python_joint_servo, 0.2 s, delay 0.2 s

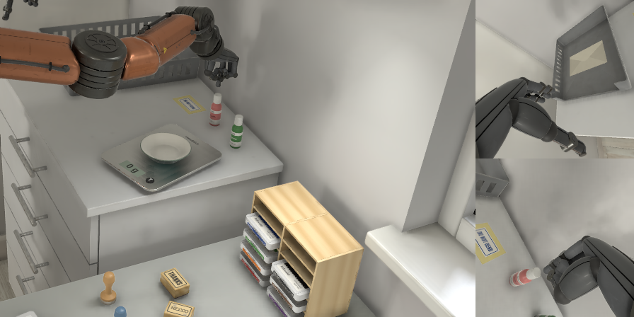R joints 57 84 84 56 -117 51 22, 644 -482 111, 4 -3 -100, 95 -30 5, 0, tips 18 37 67, 15 40 104, 5 36 62, -8 34 56. L joints -60 58 -48 106 35 5 -3, 523 -27 204, 0 0 -100, -100 0 0, 81, tips 13 10 103, 18 -89 104, 3 -89 105, -11 -90 102. Torso joints 241. Camera -822 -1105 973, 78 29 -55, 42 -90 12
right.servo_j([0.998, 1.469, 1.472, 0.983, -2.034, 0.884, 0.384])
right.gripper.move(0.000)
right.move_thumb(0.018, 0.037, 0.067)
right.move_index(0.015, 0.040, 0.104)
right.move_middle(0.005, 0.036, 0.062)
right.move_ring(-0.008, 0.034, 0.056)
left.servo_j([-1.056, 1.015, -0.837, 1.848, 0.611, 0.095, -0.050])
left.gripper.move(0.081)
left.move_thumb(0.013, 0.010, 0.103)
left.move_index(0.018, -0.089, 0.104)
left.move_middle(0.003, -0.089, 0.105)
left.move_ring(-0.011, -0.090, 0.102)
torso.move(0.241)

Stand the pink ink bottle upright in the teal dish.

right.gripper.move(0.024)
right.move_thumb(0.014, 0.011, 0.102)
right.move_index(0.016, 0.076, 0.107)
right.move_middle(0.004, 0.059, 0.097)
right.move_ring(-0.010, 0.046, 0.087)
